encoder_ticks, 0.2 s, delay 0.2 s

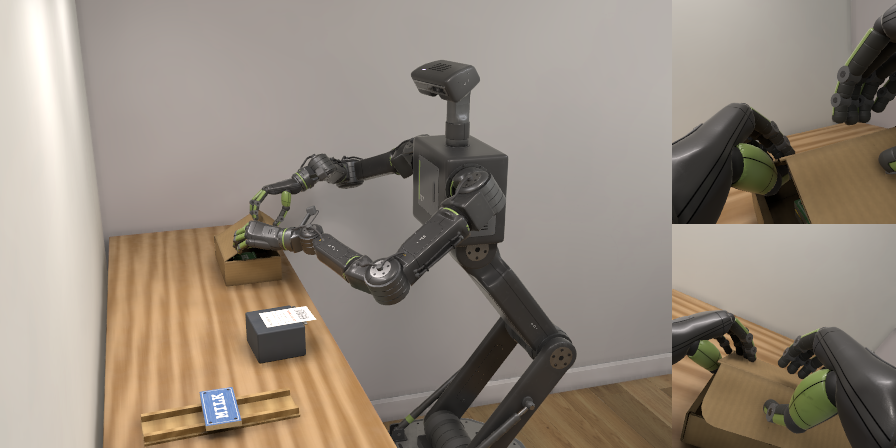R joints 53 53 -50 128 28 -69 71, 522 -162 152, 41 26 -87, 91 -5 41, 43, tips 17 20 124, 21 77 125, 4 77 125, -12 78 122, -27 80 109. L joints 57 19 -73 93 -11 -37 102, 590 -107 108, 44 -67 -60, -80 2 -60, 5, tips 14 -37 124, 20 -55 124, 4 -59 126, -12 -61 121, -27 -56 109. Torso joints 416. Base. Camera 766 1898 840, -20 -93 -32, -98 22 -2
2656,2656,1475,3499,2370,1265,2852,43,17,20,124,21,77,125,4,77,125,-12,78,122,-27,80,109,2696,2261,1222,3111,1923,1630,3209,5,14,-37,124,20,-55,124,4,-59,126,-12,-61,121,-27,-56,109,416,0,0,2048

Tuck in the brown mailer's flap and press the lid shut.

2648,2624,1461,3430,2346,1307,2831,52,14,11,125,21,78,125,4,78,125,-12,78,122,-28,80,109,2702,2264,1221,3119,1942,1623,3209,0,29,-73,104,20,-53,122,4,-44,119,-12,-54,119,-27,-56,109,416,0,0,2048
